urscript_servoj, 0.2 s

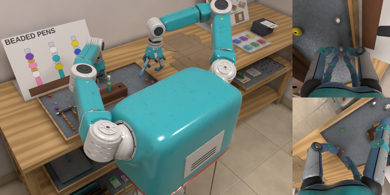R joints 114 71 -96 122 112 -77 56, 387 -222 160, 0 0 -100, 98 21 0, 24, tips 0 -19 111, 96 0 108, 0 19 112, -96 0 108. L joints 99 4 -84 33 -83 72 75, 606 -50 59, 18 -12 -98, 88 45 11, 24, tips 0 19 123, 18 0 123, 0 -18 123, -18 0 123. Torso joints 336. Base. Camera -418 564 930, 56 -52 -65, -65 -76 6
servoj([1.9901, 1.2372, -1.6759, 2.1251, 1.9487, -1.3383, 0.9826]) # right
rq_move(206) # right
set_thumb([0.000, -0.019, 0.111]) # right
set_index([0.096, 0.000, 0.108]) # right
set_middle([0.000, 0.019, 0.112]) # right
set_ring([-0.096, 0.000, 0.108]) # right
servoj([1.7345, 0.0734, -1.4636, 0.5718, -1.4488, 1.2625, 1.3029]) # left
rq_move(207) # left
set_thumb([0.000, 0.019, 0.123]) # left
set_index([0.018, 0.000, 0.123]) # left
set_middle([0.000, -0.018, 0.123]) # left
set_ring([-0.018, 0.000, 0.123]) # left
set_torso([0.336])
set_base([0.000, 0.000, 0.0000])

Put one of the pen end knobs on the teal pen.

servoj([1.9633, 1.2803, -1.6790, 2.1566, 1.9255, -1.3344, 0.9053]) # right
rq_move(207) # right
set_thumb([0.000, -0.018, 0.111]) # right
set_index([0.096, 0.000, 0.109]) # right
set_ring([-0.097, 0.000, 0.108]) # right
servoj([1.7285, 0.0692, -1.4637, 0.5673, -1.4518, 1.2469, 1.3020]) # left
set_index([0.019, 0.000, 0.123]) # left
set_middle([0.000, -0.019, 0.123]) # left
set_ring([-0.019, 0.000, 0.123]) # left
set_base([0.000, 0.000, -0.0003])
